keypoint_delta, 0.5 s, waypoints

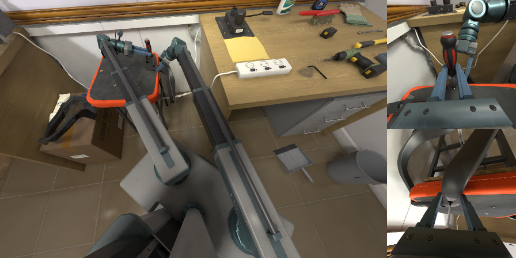R -232 619 786, -64 74 21, -27 4 -96, 47. L -274 523 795, 93 34 15, 16 0 -99, 20. Camera 1211, 0 89 45, 100 0 0

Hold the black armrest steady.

R500500500499501493502500511 L561500419398497691376498632
